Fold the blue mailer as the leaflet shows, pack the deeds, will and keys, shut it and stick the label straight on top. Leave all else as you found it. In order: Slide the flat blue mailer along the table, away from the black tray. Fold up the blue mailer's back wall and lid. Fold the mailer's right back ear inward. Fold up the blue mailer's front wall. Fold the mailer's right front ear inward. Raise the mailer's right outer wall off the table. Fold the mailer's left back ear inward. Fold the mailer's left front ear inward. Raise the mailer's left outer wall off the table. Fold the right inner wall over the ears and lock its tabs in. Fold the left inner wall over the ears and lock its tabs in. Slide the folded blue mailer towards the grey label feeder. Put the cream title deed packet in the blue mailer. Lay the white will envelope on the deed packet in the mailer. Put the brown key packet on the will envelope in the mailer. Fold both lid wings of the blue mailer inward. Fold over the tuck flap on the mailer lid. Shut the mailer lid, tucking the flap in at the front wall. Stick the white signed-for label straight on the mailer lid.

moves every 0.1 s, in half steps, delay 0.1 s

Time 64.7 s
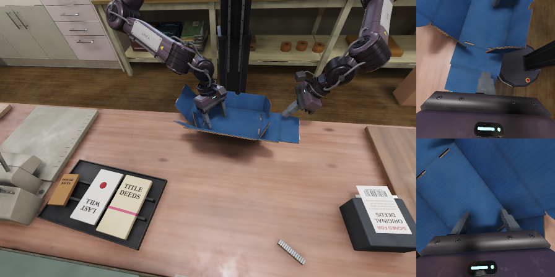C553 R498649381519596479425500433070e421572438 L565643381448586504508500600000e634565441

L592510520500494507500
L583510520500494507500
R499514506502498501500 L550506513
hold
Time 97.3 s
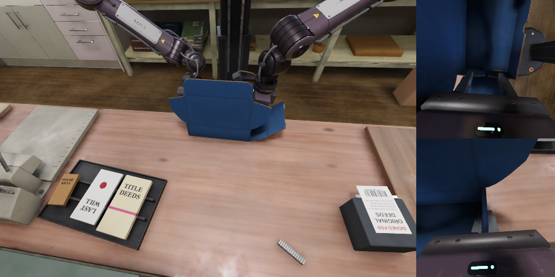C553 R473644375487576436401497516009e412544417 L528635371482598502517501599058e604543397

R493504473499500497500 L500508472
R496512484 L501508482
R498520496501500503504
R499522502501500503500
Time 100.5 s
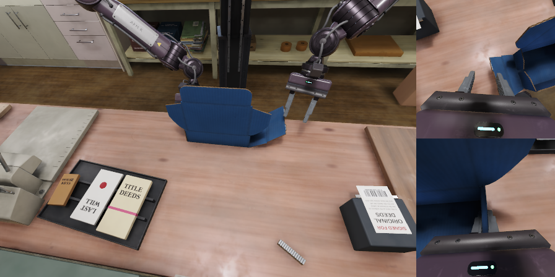C553 R472646370489577438401499516009e411545419 L560623357478587455412502547049e639544425

L532512493492466507500
L521534496492466507500
L510554499491466504500e487526499
L502540501495478501500e485520494
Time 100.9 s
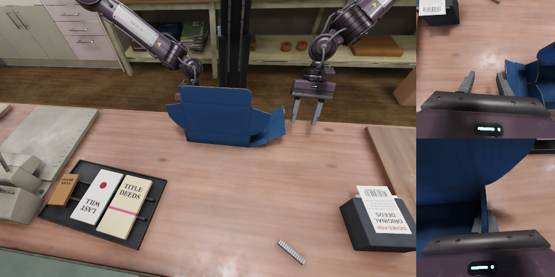C553 R472646370489577438401499516009e411545419 L566629356488583445402499521049e641546429

L499512502
hold
hold
L462484506498502499500
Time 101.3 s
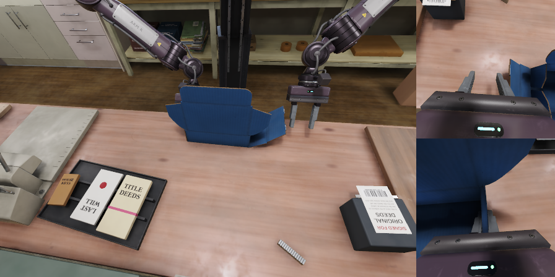C553 R472646370489577438401499516009e411545419 L566632356491582443401499515049e640548429

L422468511499504497500
L406456515501504498500
L406458520e444532457
L422468515e447528460
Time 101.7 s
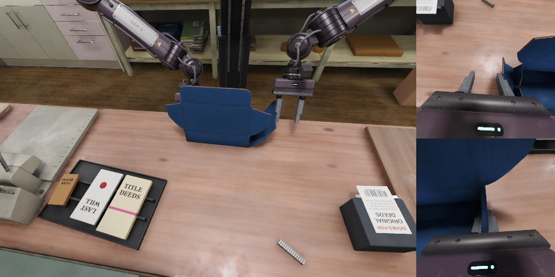C553 R472646370488577438401498517009e411545419 L548624358490582443401500517049e631554421

L437482513
L446488510
L445494512
L437514513
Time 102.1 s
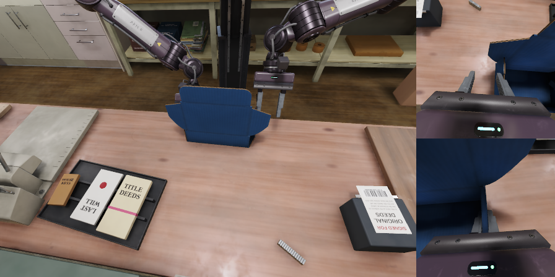C553 R472646370488577438401499517009e411545419 L535621360491582444401500517049e620561416

L434536515
L452548512e460504477
L473550507
L488548505
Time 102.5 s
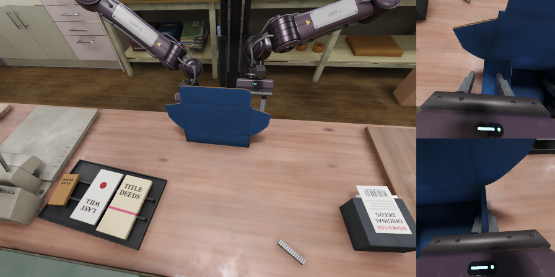C553 R472646370488577438401499516009e411545419 L525630362491582443401501517049e611563412

L495544504500502500493
L506538501
L513530498499500502487
L510530494492500502500
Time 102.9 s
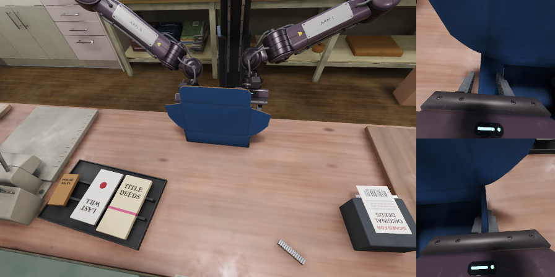C553 R472646370489577438401499516009e411545419 L524638363490582443402500517040e611561410

L505530491484500500500
L500530493486500492500
L496528495491500483488
L498518499496500484500
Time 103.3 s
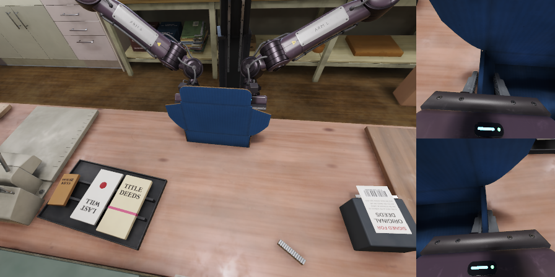C553 R471646370488577438401498517009e411545419 L524644360494576435402507517028e606560407

L502510504498500487490
L505508503501500491490
L501506503500500496490
L503504502502500501491
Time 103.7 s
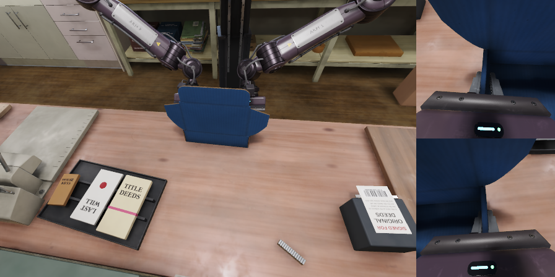C553 R471646370488577438401498517009e411545419 L525644360497576435402511517013e605560407

L502504504501500505500e504494498
L505504503502498508495e508492498
L506502501503498511500
L509502501504498514500
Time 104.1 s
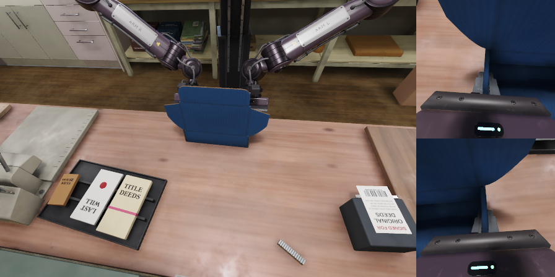C553 R471646370488577438401499517009e411545419 L525645360489576436402501518009e609557406

L506500501504498514500
L506502501500500496500
L503502502498502480500
L503502502497502485500
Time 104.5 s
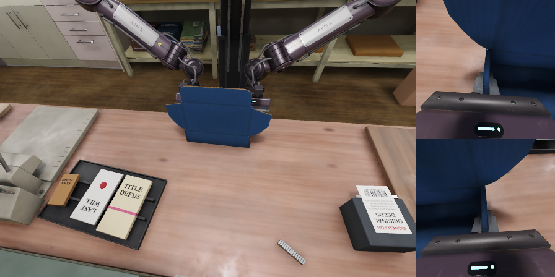C553 R472646370488577438401499517009e411545419 L526645360491576436402504517010e608558406

L502502501501500491500
hold
hold
L504516500501498498500
L504526500501498503503e490502497
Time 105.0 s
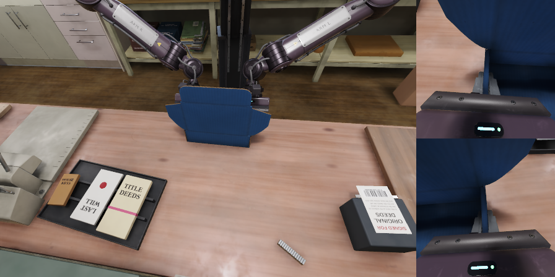C553 R472646370488577438401499517009e411545419 L526645360491576436402503518009e608558406

R502502501 L506526501503498499500e490504497
hold
hold
hold
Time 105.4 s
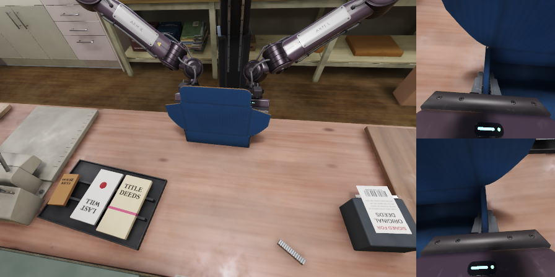C553 R472646370488577438401499517009e411545419 L526646361490577437402501517013e608558406

hold
hold
L505510499496500500497
L504508498
L504506498
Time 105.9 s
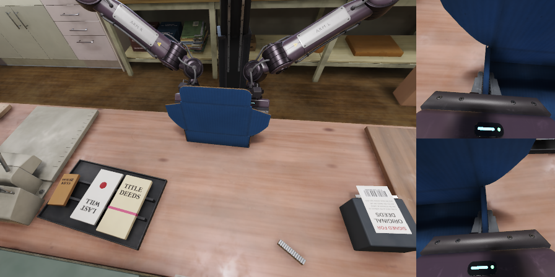C553 R472646370488577438401499517009e411545419 L526646361490578438402502518013e608558406

L504502498
R502494501 L505496499496500500497
R502488501 L505488499
R502488501
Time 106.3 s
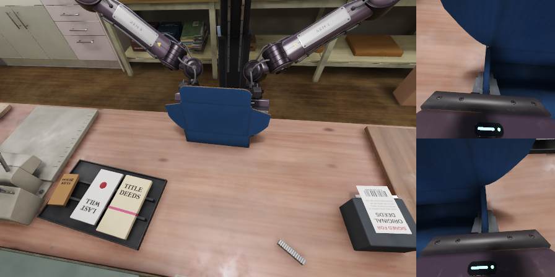C553 R472646370488577437401499517009e411545419 L526646361490578438402501517009e609558406

R501492503 L504492500
hold
hold
B500499501
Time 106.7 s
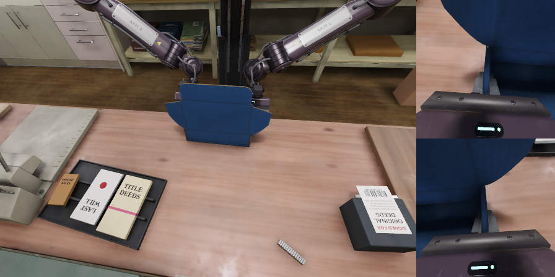C553 R472645370488576437401498517009e411544419 L526645360490577437401501517009e609558406

B502491505
B507478513
B511465521
B513458525
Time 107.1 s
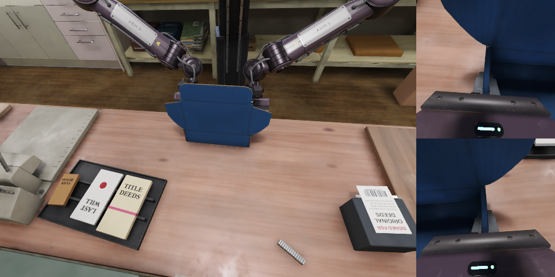C553 R470644367489576436401498514009e405544412 L525645359491576436401501514009e603557407

B513458524
B511465520
B507479513
hold
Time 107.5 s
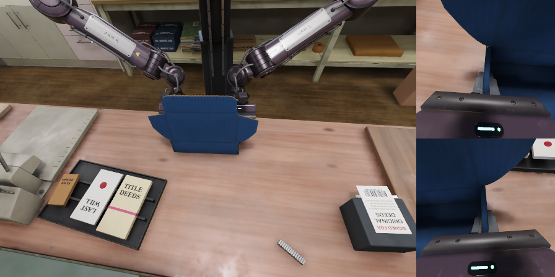C553 R459645357494576436400499508009e396544401 L514645353496577436400502508009e594557406

hold
hold
hold
hold
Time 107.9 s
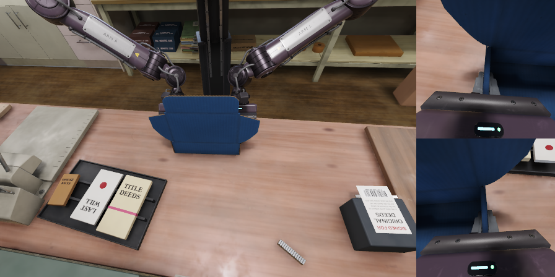C553 R462644357494576435400498507009e395545399 L516645353496577436400501507009e593557406

hold
hold
hold
hold
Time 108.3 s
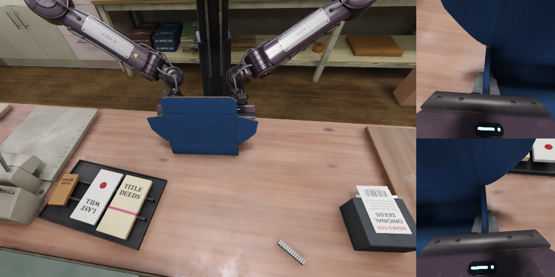C553 R460645356494576436400499507009e395544399 L515645352496577436400502508009e593557406

hold
R501498503500500500500 L501498503500500500500
R503500499 L503500499
R521500480500496500500 L522500485500498500500
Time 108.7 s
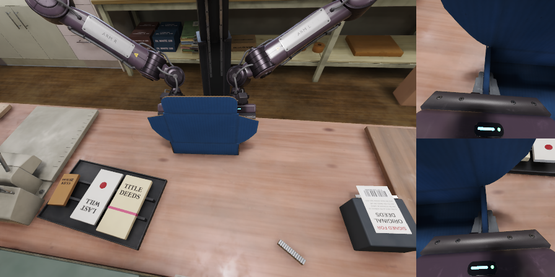C553 R460645356494576436400499507009e395545399 L515645352496577436400501508009e593557406

R541502461499494502500 L542502471500494500500
R552502454499494502500 L553502464498494499500
R553502452500494500500 L555502465500494500500
R551500451500494500500e538522478 L552502465501494498500e512490502
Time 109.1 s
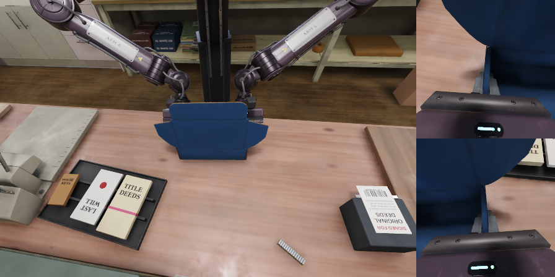C553 R469646348497576435400499504009e401550397 L524646346498576436400501504009e597555408

R550500453499494502500 L549502466499492497500e509490501
R548502452499494502500 L549502466e511492501
R550504453500494500500 L550504464501494498500e510494503
R550504453499494502500 L550504464501494498500e506496501
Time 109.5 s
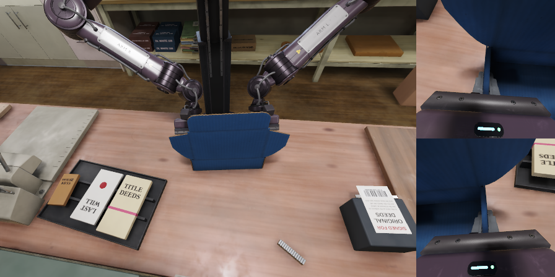C553 R480646337500577436400499499009e409554392 L535646338501577436400501499009e600553409

R546506455497494501521 L548506465500494500521e504494500
R529506473497496501500 L530506480
L512504495498498499500
L502504501
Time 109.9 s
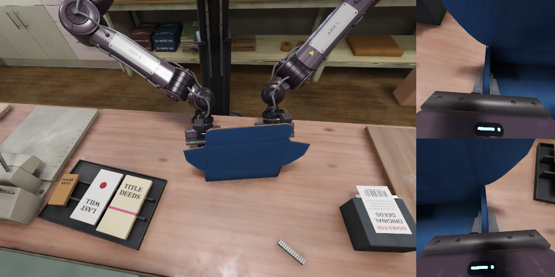C553 R488646329502577437400499495018e415556390 L543646332503577437400501496018e601552409

hold
hold
R501504503
hold
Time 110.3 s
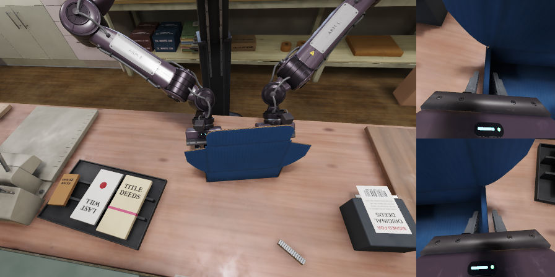C553 R488646329502577436400499495030e416555390 L543646332504577437400501495030e601552409

R500496504 L500498504
R499458511 L499464511
R494420519 L497428517
R468418528501504498500 L502420520501506498500e533468510
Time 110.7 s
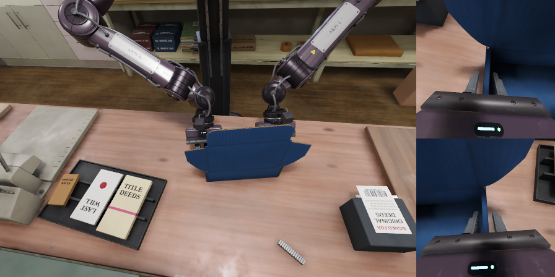C553 R488640330502577436400499495030e411554391 L543641332504577436400501495030e605550411

R439442534505506499500e444480530 L508440518505514499500
R416464535510508499500e438474536 L512462511509522496500
R402476534512510500500e436470544 L517480510512528495500
R398482534513512498500e438466548 L520486509514530496500
